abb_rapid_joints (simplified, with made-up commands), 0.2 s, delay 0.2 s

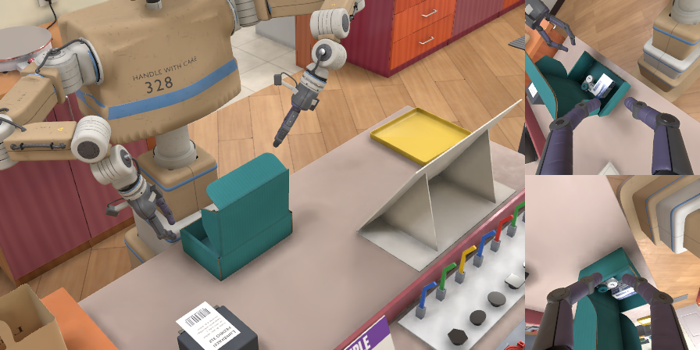R joints 90 55 -87 110 -70 9 -1, 390 -238 917, 8 40 -91, -86 49 14, 28, tips 0 -23 146, 0 22 146. L joints 107 33 -98 97 -56 33 118, 394 85 1015, -13 -58 -80, -69 64 -35, 35, tips 0 26 146, 0 -26 147. Torso joints 482. Base. Camera 1380 -701 1846, -64 48 -60, 62 78 -5
T_ROB_R: MoveAbsJ [89.9,54.7,-86.8,110.1,-69.7,9.2,-1.5], v10, fine, tool0;
T_ROB_R: g_MoveTo 28.2;
T_ROB_R: Set_thumb [0.0,-23.1,145.8];
T_ROB_R: Set_index [0.0,21.7,146.3];
T_ROB_L: MoveAbsJ [106.6,33.2,-97.6,97.0,-55.6,33.2,118.1], v10, fine, tool0;
T_ROB_L: g_MoveTo 34.8;
T_ROB_L: Set_thumb [0.0,25.9,146.2];
T_ROB_L: Set_index [0.0,-25.5,146.6];
Set_torso [482.1];
Set_base [0.0,0.0,0.0];

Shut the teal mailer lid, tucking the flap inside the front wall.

T_ROB_R: MoveAbsJ [91.0,51.6,-88.4,102.2,-70.0,14.5,-23.6], v200, fine, tool0;
T_ROB_R: g_MoveTo 30.1;
T_ROB_R: Set_thumb [0.0,-23.7,146.0];
T_ROB_R: Set_index [0.0,23.1,146.6];
T_ROB_L: MoveAbsJ [102.0,30.8,-90.6,81.0,-56.6,37.1,140.4], v400, fine, tool0;
T_ROB_L: g_MoveTo 35.1;
T_ROB_L: Set_thumb [0.0,25.7,146.1];
T_ROB_L: Set_index [0.0,-26.0,146.8];
Set_base [0.1,0.1,0.0];
